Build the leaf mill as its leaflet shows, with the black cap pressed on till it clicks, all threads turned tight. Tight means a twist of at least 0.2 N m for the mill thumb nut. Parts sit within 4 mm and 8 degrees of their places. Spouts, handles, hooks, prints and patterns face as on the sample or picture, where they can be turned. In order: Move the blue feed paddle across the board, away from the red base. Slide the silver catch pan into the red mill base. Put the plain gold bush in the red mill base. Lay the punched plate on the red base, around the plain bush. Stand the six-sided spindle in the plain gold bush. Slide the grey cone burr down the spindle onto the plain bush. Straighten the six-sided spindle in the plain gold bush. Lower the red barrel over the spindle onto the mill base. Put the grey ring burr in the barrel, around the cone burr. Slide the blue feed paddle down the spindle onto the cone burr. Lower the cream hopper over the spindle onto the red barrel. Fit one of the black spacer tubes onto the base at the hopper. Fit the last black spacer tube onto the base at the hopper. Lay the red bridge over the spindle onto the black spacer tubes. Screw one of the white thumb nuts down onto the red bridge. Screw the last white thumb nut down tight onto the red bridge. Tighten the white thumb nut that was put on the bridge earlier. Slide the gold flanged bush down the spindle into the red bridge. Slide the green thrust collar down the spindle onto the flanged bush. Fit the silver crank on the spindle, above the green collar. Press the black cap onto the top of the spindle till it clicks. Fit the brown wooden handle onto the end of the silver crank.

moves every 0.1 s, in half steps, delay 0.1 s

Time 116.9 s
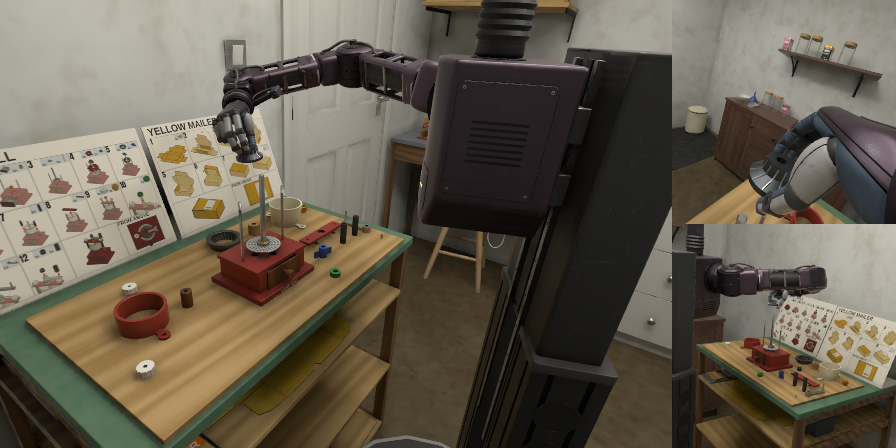C526 R457552437533579449473457414039t510501604i518553604m503553604r492534556l483533550e509515493

hold
R503496497
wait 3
R510508503499506504500
R519518509497512510500
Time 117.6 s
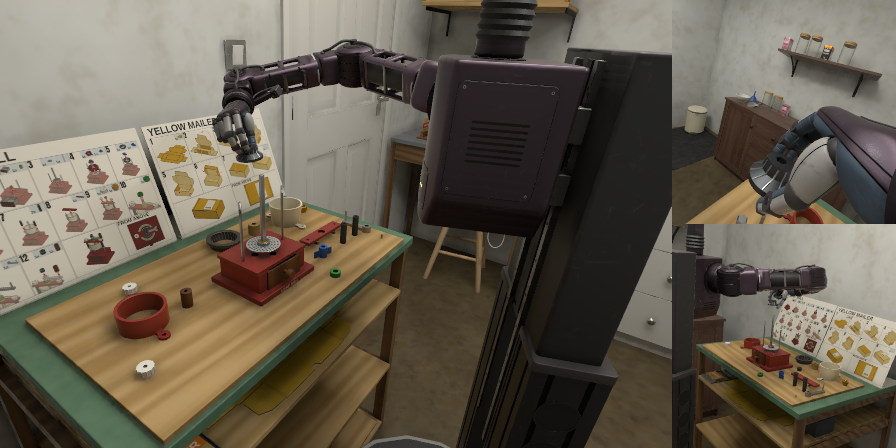C526 R457552437533579449473457414039t510501604i518553604m503553604r492534556l483533550e509515493

R527526515494518513500
R528528516493520515500
R521526513495516512500
R513522506496510507500
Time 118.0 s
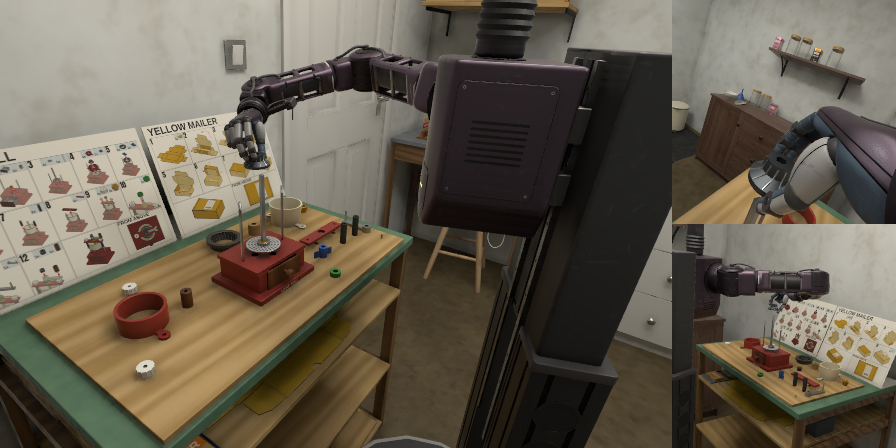C526 R461557440521580443467451419039t510501604i518553604m503553604r492534556l483533550e519518499

R507518501
R503516500
R501514498
R500512497
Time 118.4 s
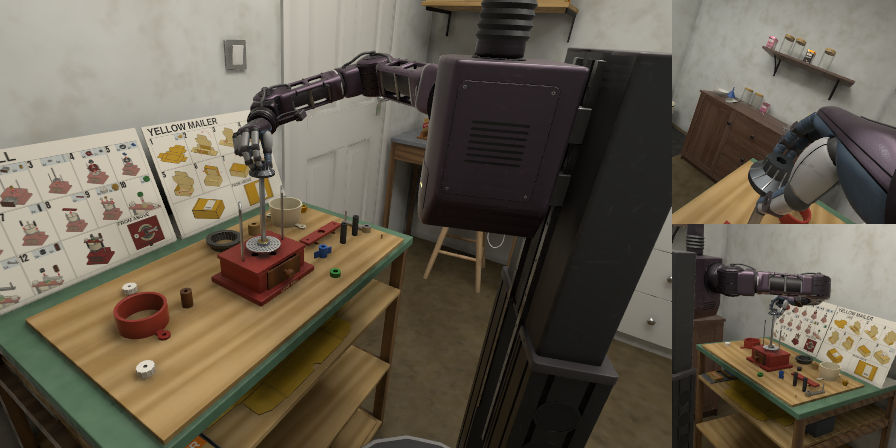C526 R462561441516579441465449421039t510501604i518553604m503553604r492534556l483533550e522521501

hold
hold
R503498497
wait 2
R501520498500498500500
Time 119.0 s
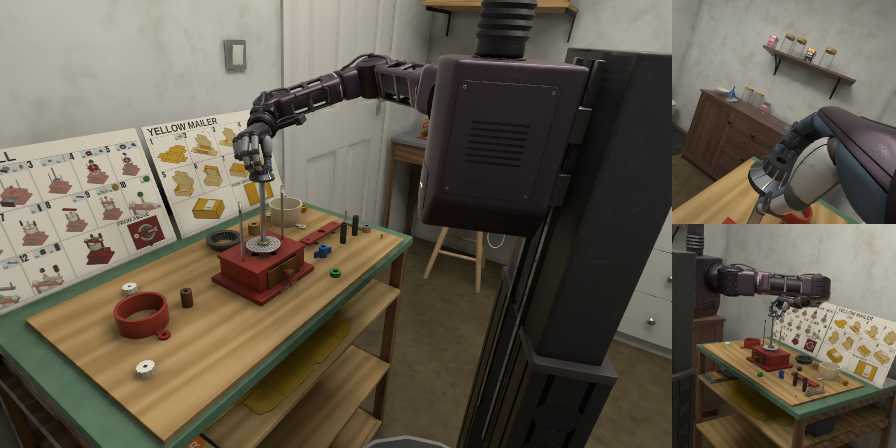C526 R462563441516579441466449421039t510501604i518553604m503553604r492534556l483533550e522522500

R500542500500496500500
R498560499499494502500
R498564499499492502500
R500568497
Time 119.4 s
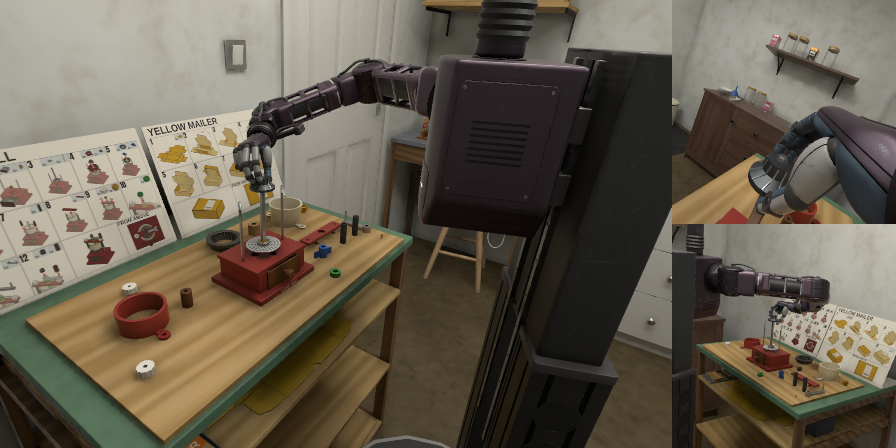C526 R462570441517579441467448421039t510501604i518553604m503553604r492534556l483533550e519525499

R500566497
R501566498
R501568498
R500564497
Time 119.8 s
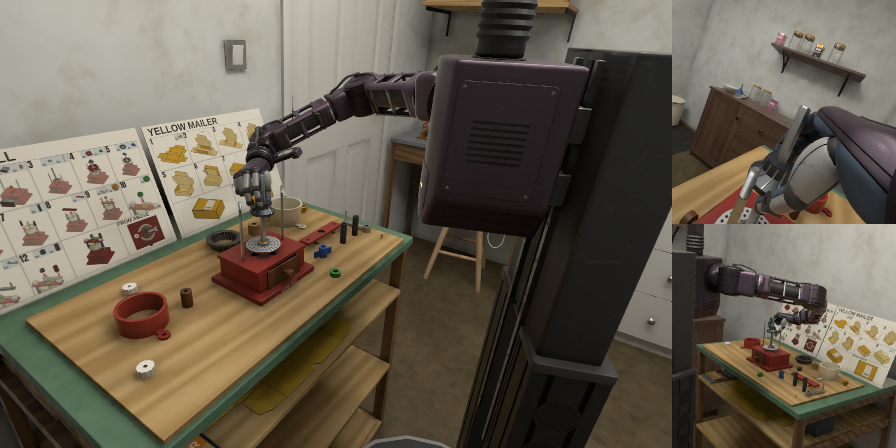C526 R462584441519579441469448420039t510501604i518553604m503553604r492534556l483533550e516533497

R500556497
R500540497
R501524496e491508492
R501510498
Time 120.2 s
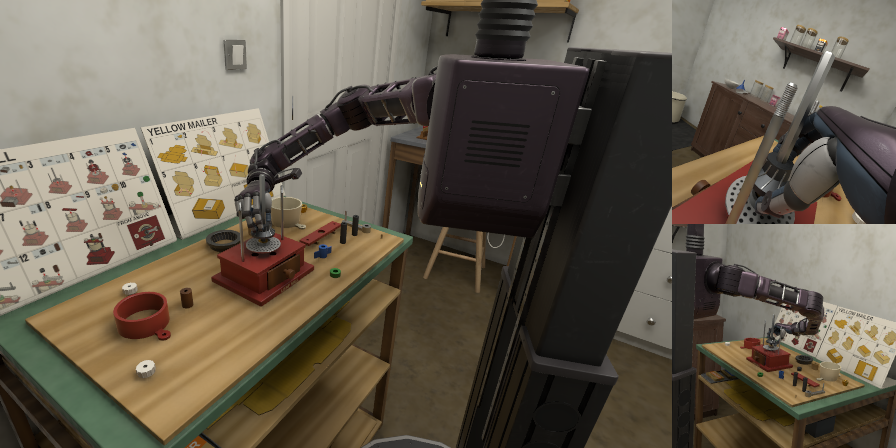C526 R462596441519579441469448420039t510501604i518553604m503553604r492534556l483533550e513539494

hold
R501498498
hold
hold
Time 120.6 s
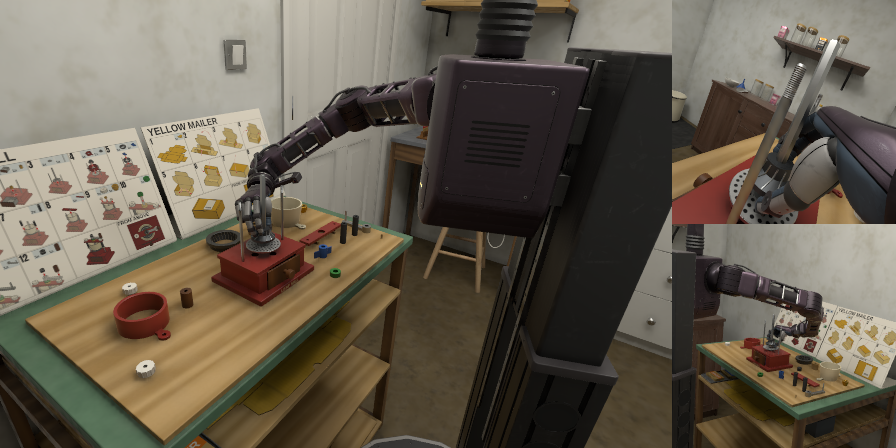C526 R462597441519579441470448420039t510501604i518553604m503553604r492534556l483533550e512539493

Rt503496501i500503500m500504500
Rt507500502
Ri499504499m501504499
Rt506498500i499504500m500504500
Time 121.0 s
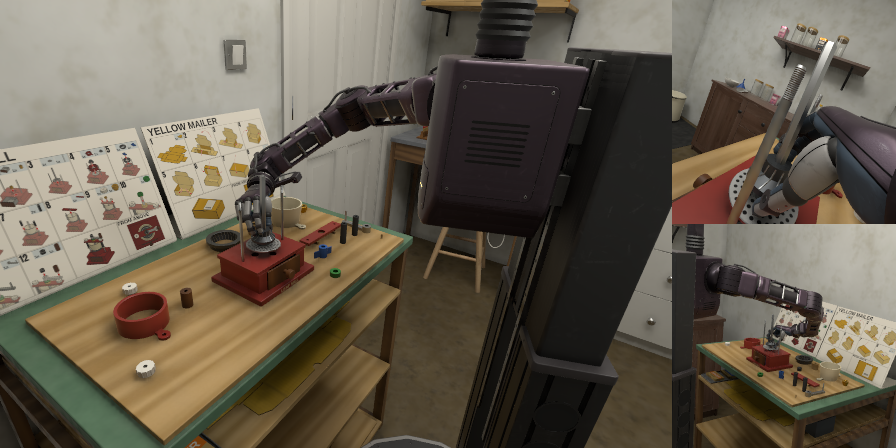C526 R462597441519579441470448420045t513497605i518555604m503555604r492534556l483533550e512539493

Rt502490497i500504500m500505500
Rt498486495i501505500m499503500
Rt495492498i501503501m500501501
Rt492498499i500502501
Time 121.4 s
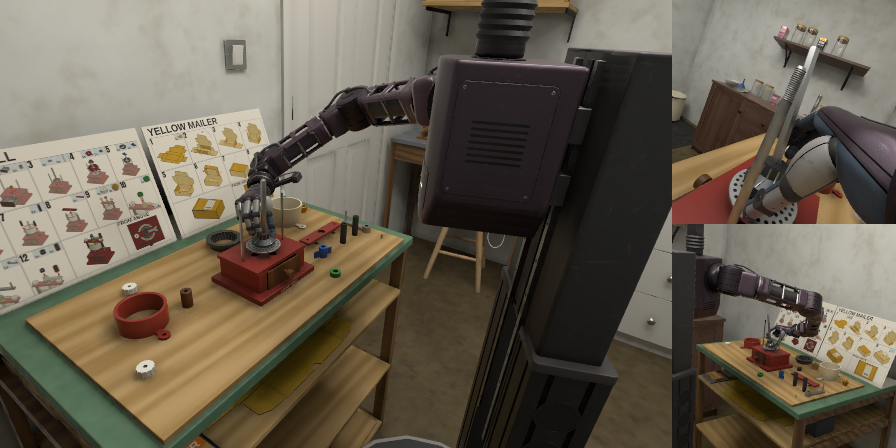C526 R462597441519579441470448420056t518491604i518560604m503560604r492534556l483533550e512539493

Rt496504501
Rt497506502
Rt497504501
Rt498503501
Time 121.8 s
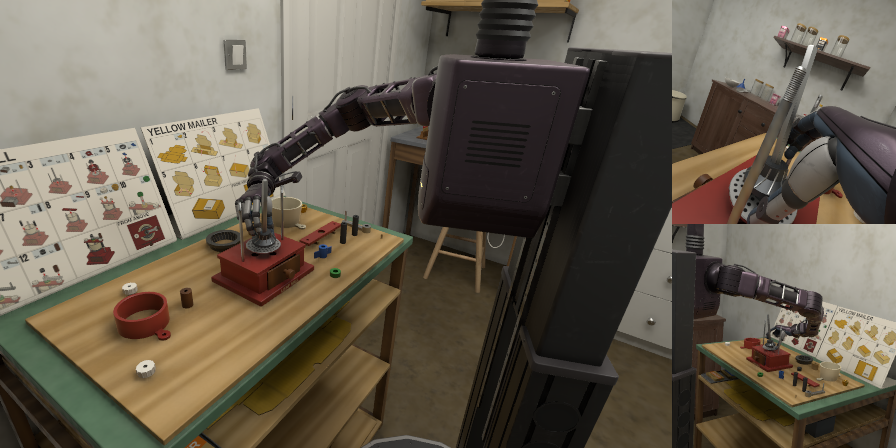C526 R462597441519579441470448420058t512490603i518562605m503560605r492534556l483533550e512539493

Rt499503500
R501496498t501502500
R501488498t503502501
R501478498t504502501
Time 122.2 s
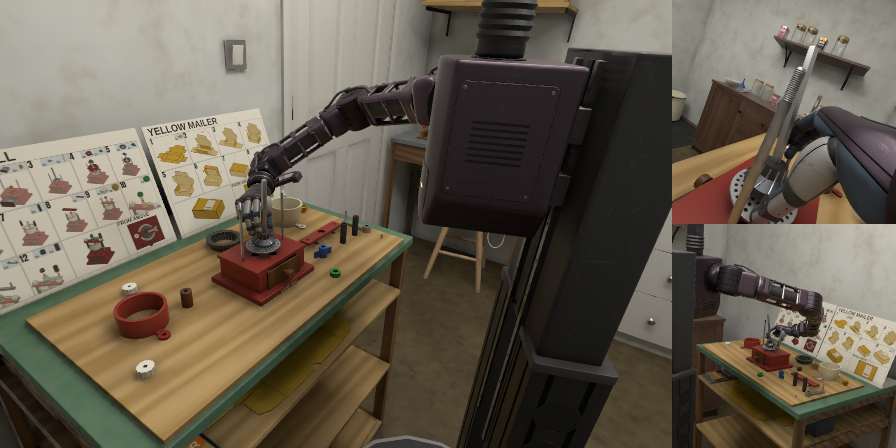C526 R462597441519579441469448420056t511492604i518562605m503560605r492534556l483533550e512539493

R503470500t502502501
R503454500t500498499
R503434500t498497499
R501416498
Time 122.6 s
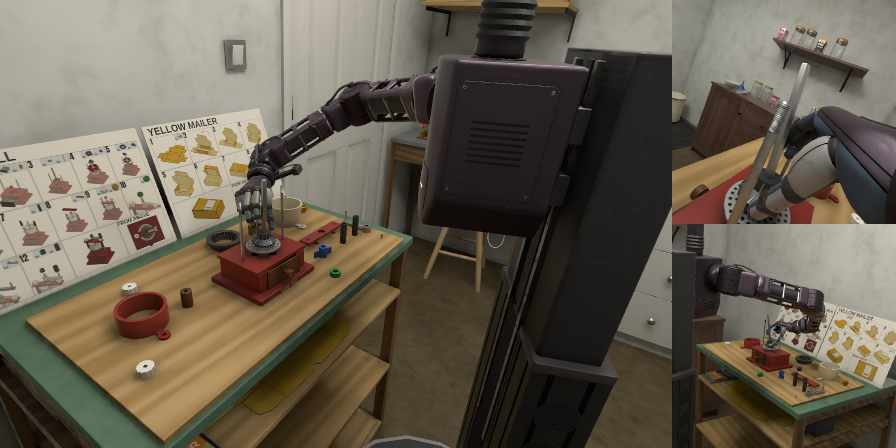C526 R462591442519579441469448420054t514494605i518562605m503560605r492534556l483533550e514536495

R501404498t499499500
R501400498
R503406497
R503424497
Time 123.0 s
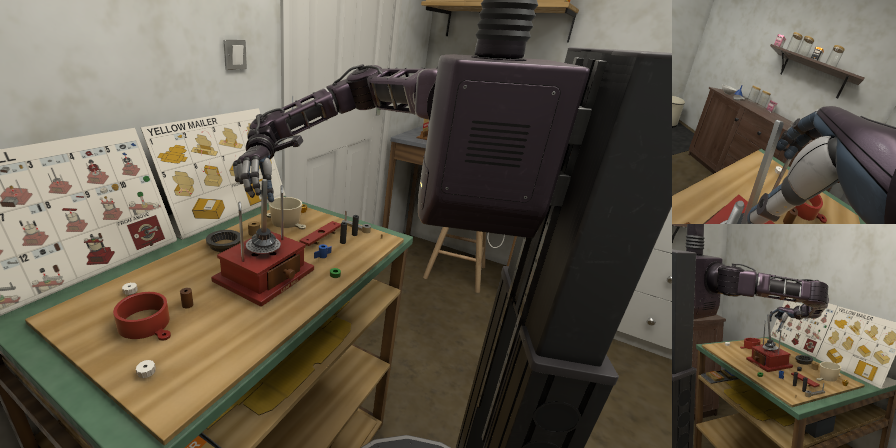C526 R462573442518579442469448420057t513491604i518562605m503560605r492534556l483533550e518527499

R500444497
R500468497
R500484497
hold
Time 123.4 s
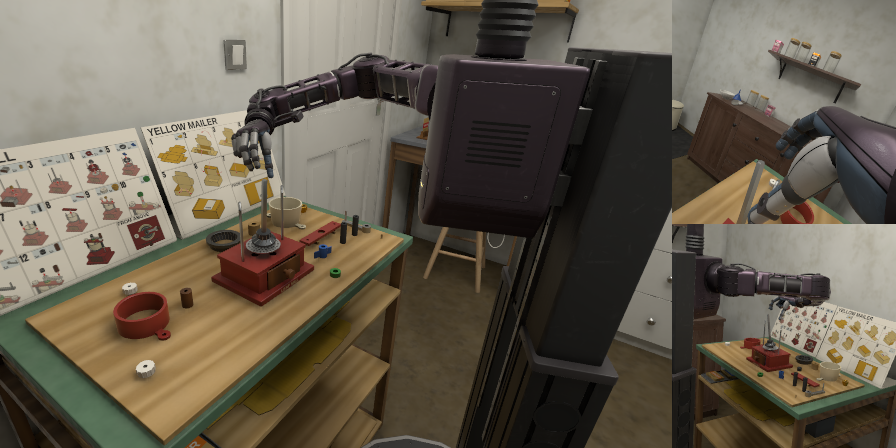C526 R462561442518579441470448420057t513491604i518562605m503560605r492534556l483533550e520522500

hold
hold
R503492497
R503482497
R501480498
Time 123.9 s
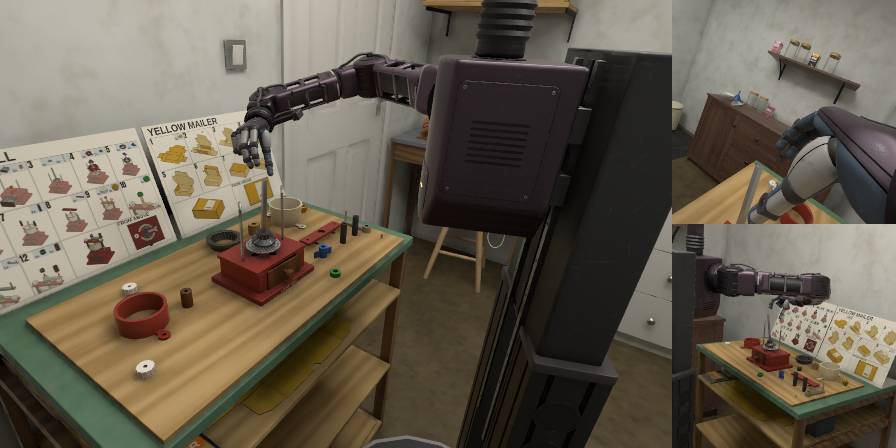C526 R462560442519579441469448420057t513492604i518562605m503560605r492534556l483533550e520521500

R500482497
hold
hold
hold
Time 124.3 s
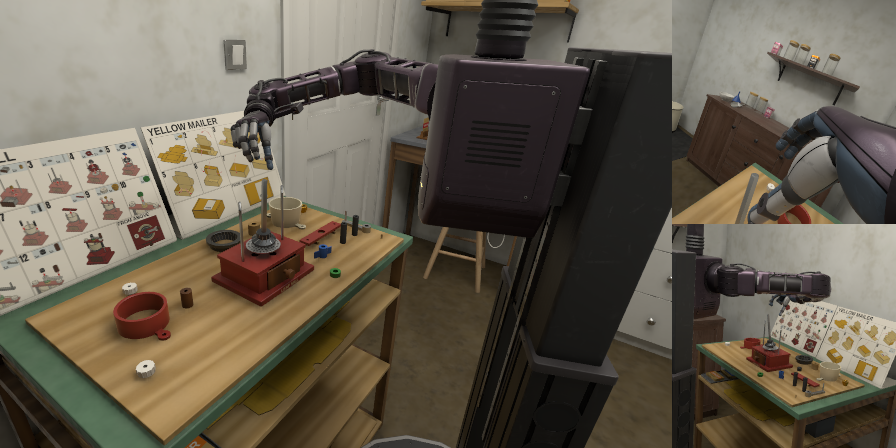C526 R462557442518579441470448420057t513492604i518562605m503560605r492534556l483533550e521520500

hold
B499504494
B498511485
B497519473
B496527462
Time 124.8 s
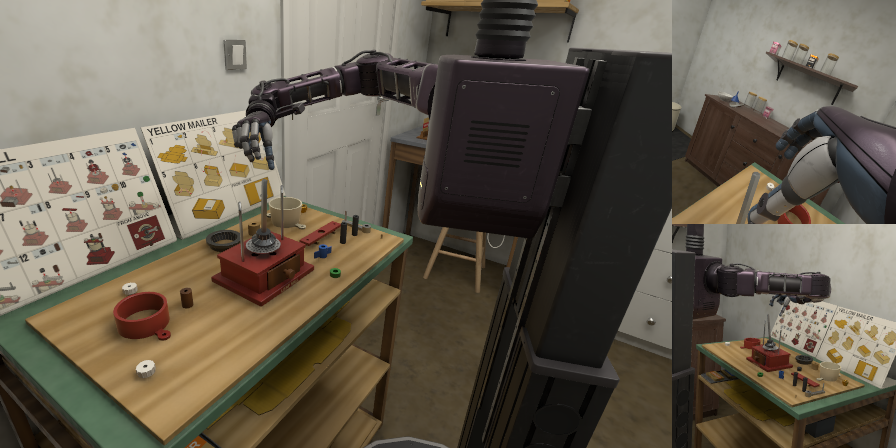C526 R463557442517579441468448421057t513492604i518562605m503560605r492534556l483533550e523520499

B496534452
R503498497 B495540444
B495545436
B494550429
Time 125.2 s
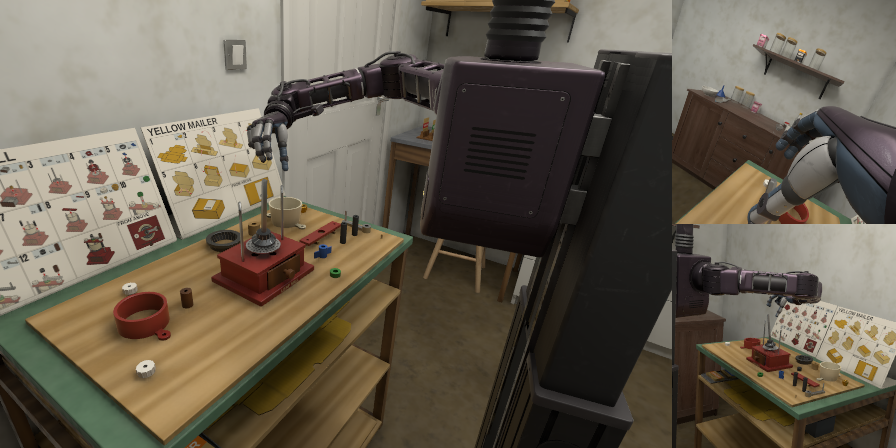C526 R470557441509579439458448426057t513492604i518562605m503560605r492534556l483533550e537520489

B494553425
B494555422
B495556421
B495556421
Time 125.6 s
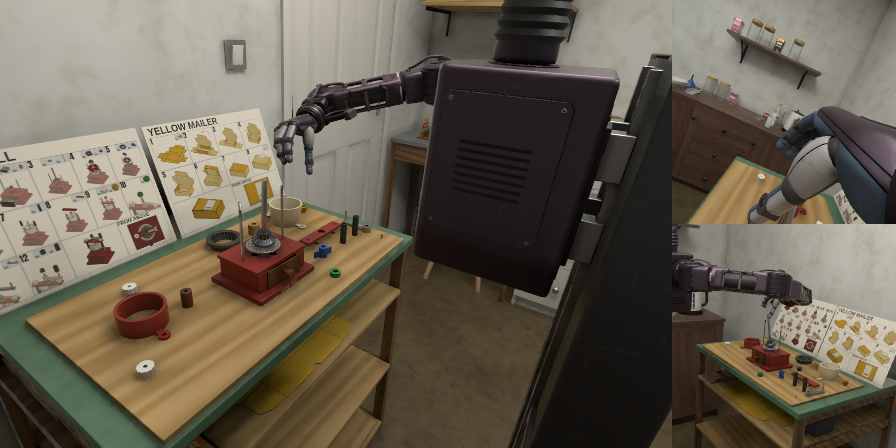C526 R481557437496579439442448437057t513492604i518562605m503560605r492534556l483533550e557520470

B495556421
B494553425
B494549430
B495544436
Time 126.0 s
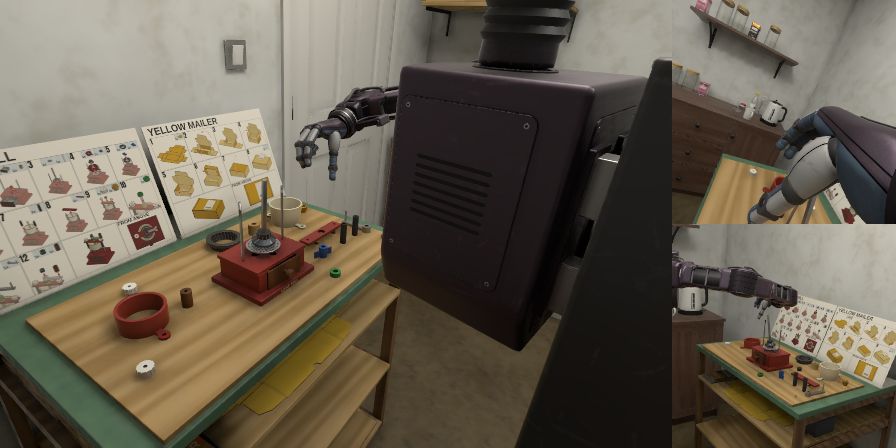C526 R491557431482579441429448452057t513492604i518562605m503560605r492534556l483533550e573520446

B496539445
B496534453
B496526463
B497518473
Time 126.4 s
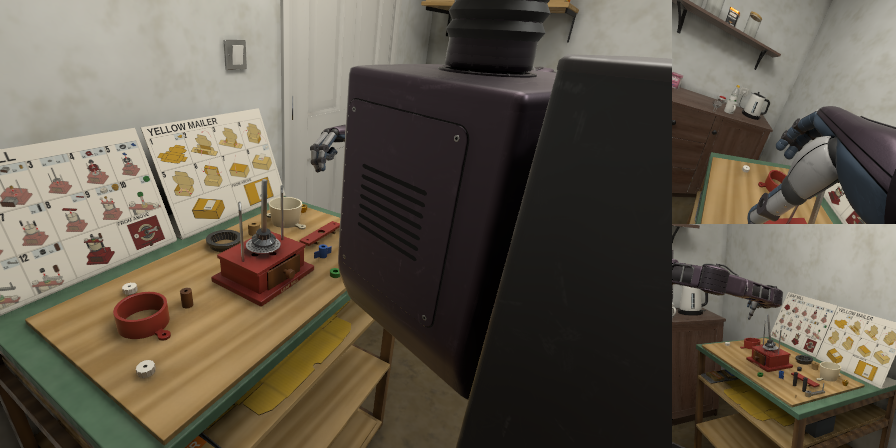C526 R498557426473579445423448464057t513491604i518562605m503560605r492534556l483533550e581520426

B498510485
hold
hold
hold
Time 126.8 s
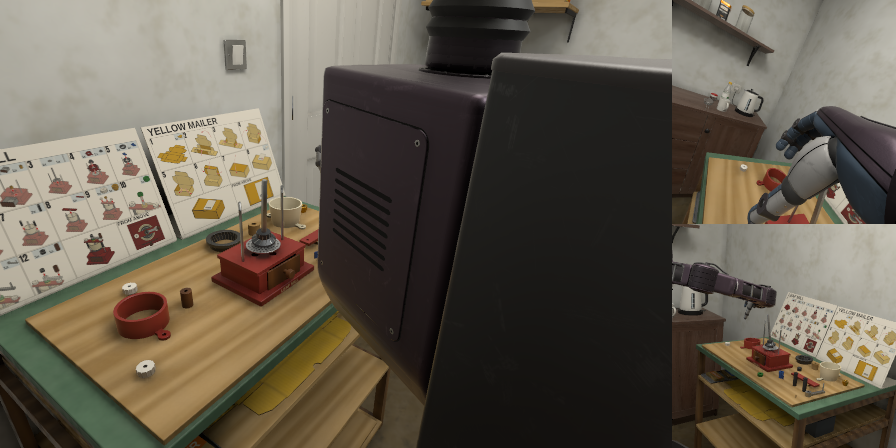C526 R500557424469579447421448469057t513492604i518562605m503560605r492534556l483533550e583520420

hold
hold
hold
hold
